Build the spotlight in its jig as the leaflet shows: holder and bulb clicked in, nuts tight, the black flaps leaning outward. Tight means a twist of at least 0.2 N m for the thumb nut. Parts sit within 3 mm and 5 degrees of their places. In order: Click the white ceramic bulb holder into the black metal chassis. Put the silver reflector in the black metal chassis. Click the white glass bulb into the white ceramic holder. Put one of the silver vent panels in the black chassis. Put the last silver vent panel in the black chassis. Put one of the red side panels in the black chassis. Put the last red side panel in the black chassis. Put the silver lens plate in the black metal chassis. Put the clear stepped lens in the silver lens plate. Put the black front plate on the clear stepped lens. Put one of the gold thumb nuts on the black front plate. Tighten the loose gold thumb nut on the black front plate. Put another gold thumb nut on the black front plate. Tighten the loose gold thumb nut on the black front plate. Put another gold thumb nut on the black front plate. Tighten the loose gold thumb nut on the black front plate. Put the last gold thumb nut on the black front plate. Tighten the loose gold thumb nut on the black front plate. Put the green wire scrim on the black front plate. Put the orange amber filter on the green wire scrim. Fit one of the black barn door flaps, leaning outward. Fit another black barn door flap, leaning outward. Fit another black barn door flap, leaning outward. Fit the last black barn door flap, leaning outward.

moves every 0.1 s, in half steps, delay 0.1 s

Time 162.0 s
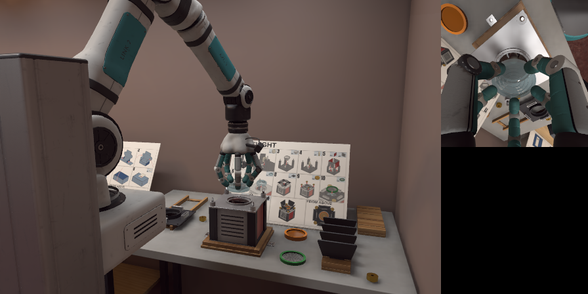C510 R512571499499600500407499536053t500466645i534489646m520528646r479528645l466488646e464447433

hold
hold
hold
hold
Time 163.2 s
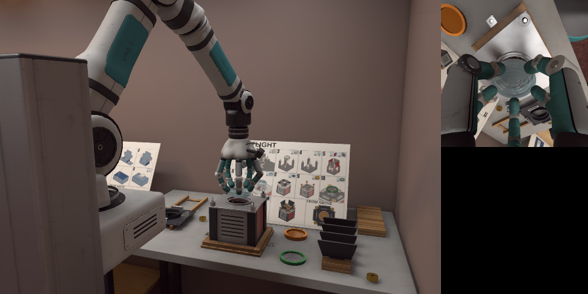C510 R512574499500600500407500536053t500466645i534489646m520528646r479528645l466488646e465448435

R498516499
R499514498
R499512496
R499510496502500499500
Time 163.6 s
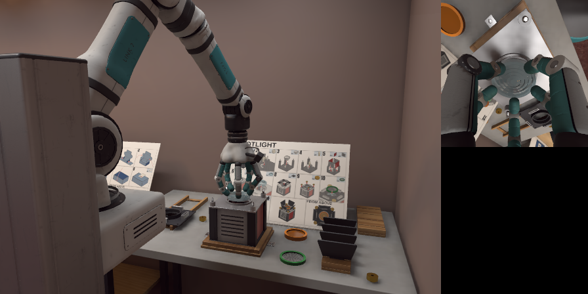C510 R512577499501600500407501536053t500466645i534489646m520528646r479528645l466488646e465449436

R499508498
R499506498
hold
hold
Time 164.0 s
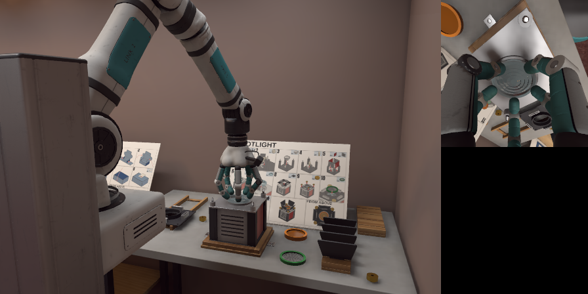C510 R512580499501600501407500536053t500466645i534489646m520528646r479528645l466488646e466450437

Rt500509497i484506494m490486494r509489495l517506493
Rt500501499i493503497m496495497r503496498l507503497
Rt500493501i504499500m503504500r497505501l496500500
Rt500490502i508498501m506508501r495508502l492498501
Rt500490502i509497502m507509502r494509502l491498501
Ri507498501m504506501r496505501l492498501
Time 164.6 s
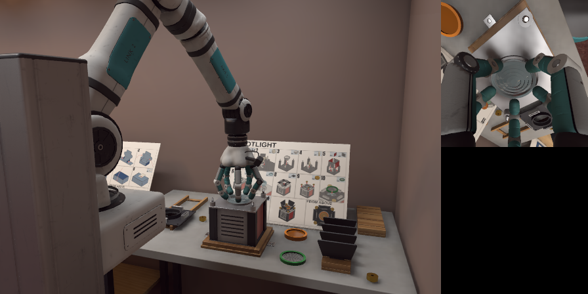C510 R512580499501600501407500536069t500457647i540487647m525534646r475534647l460487647e466450437

Rt500498500i503499500m501502500r499502500l497499500
Rl500500499
Rt500501500i499500500l501500500
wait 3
R499474498t500498500i501500500m501501500r499501500l499500500
R496448501t500495500i505499500m503504500r497504500l496499500
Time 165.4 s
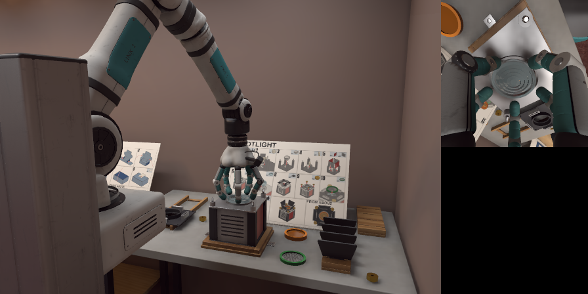C510 R512580499501600501407500536073t500456647i542486647m526536646r474536647l457486647e466450437

R484430509t500492500i508498500m505507500r495506500l492498500
R466430519t500490500i510497500m506508500r494508500l490497500
R444450538t500489500i511496500m507509500r493509500l489496500
R425480551t500489500i511496500m507509500r493510500l489496500
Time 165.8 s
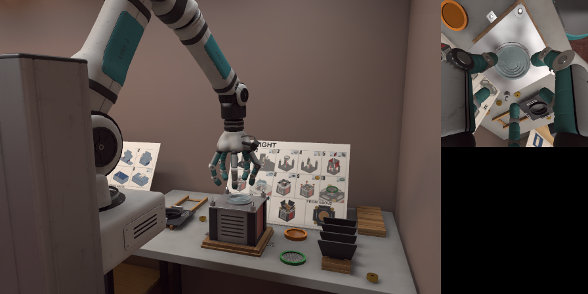C510 R507566502501600501407501536090t500446647i550484647m531543647r469543647l449484647e459445432

R412512559499498502500t500489500i511496500m507510500r493510500l489496500
R406534560t500489500i511496500m507510500r493510500l489496500
R408546560t500489500i511496500m507510500r493509500l489496500
R412552559t500489500i511497500m507509500r493509500l489497500
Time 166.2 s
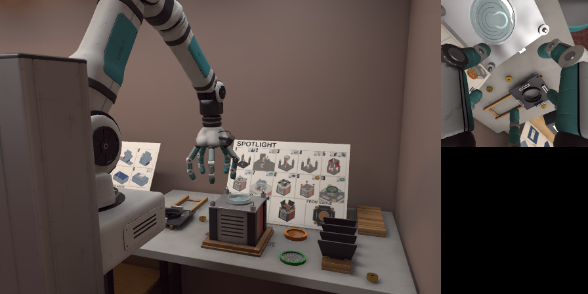C510 R490568513500600500406501535116t500434647i562480647m539553647r461553647l438480647e455447438

R414558556502498501500t500489500i511497500m507509500r493509500l489497500
R414560556t500488500i511497500m507509500r493509500l489497500
R415562554t500489499i511496499m507509499r494509499l489496499
R417564553t500492499i510497499m505508499r495508499l491497499
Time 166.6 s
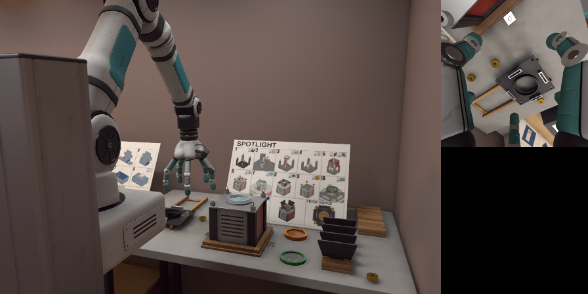C510 R471580526500600500406500535145t500419647i576475647m547565647r453565647l424475647e451453450

R424566549501498502500t500494500m503505500
R433564545t500497500l497499500
R454554531
R473542515
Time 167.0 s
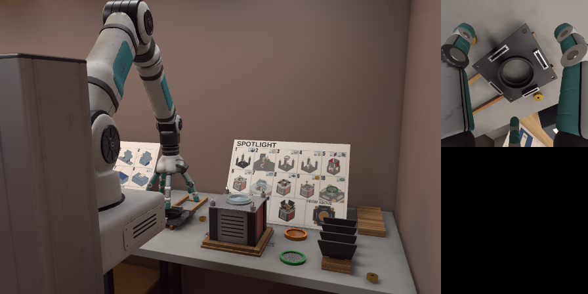C510 R455595538500600499406500534158t500410647i586472646m553573646r447573646l415472646e445464462

R489522505
R498506501
hold
hold
